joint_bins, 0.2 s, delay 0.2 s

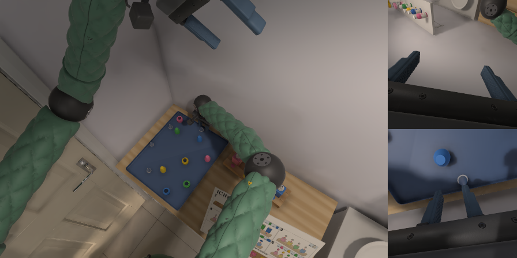R joints 80 23 -111 64 -88 64 -113, 943 -146 77, -1 0 -100, 41 91 0, 34. L joints 91 -6 -35 87 -95 97 -115, 660 -280 913, 0 -75 -67, 42 61 -68, 110. Torso joints 924. Base. Camera 335 -315 1169, 46 17 -87, 25 -97 -6

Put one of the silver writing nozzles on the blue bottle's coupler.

127 126 128 125 128 128 126 79 128 128 128 128 128 128 128 255 128 128 128 128
